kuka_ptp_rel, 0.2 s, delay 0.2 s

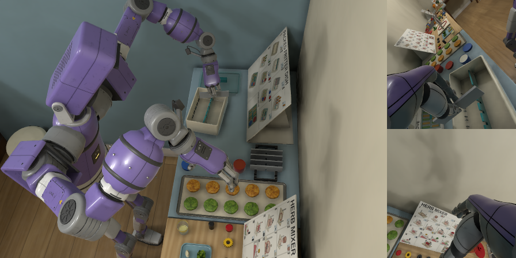R joints 133 28 -74 83 -100 100 -127, 520 -86 509, 0 0 -100, 100 0 0, 96, tips 15 -12 123, 21 106 124, 4 106 125, -13 107 122. L joints 36 108 -56 96 152 -47 -112, 312 484 129, 16 10 -98, -38 92 3, 1, tips 14 -38 125, 23 -54 126, 6 -54 126, -10 -43 56. Torso joints 503. Base. Camera 716 -549 1395, -27 53 -81, 93 35 -8

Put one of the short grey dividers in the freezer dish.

R: PTP_REL {A1 0.07, A2 0.04, A3 0.05, A4 0.25, A5 0.05, A6 0.11, A7 0.19}
L: PTP_REL {A1 0.42, A2 0.23, A3 -0.61, A4 -0.02, A5 0.28, A6 -0.14, A7 -0.46}
L: GRIP(0.5)
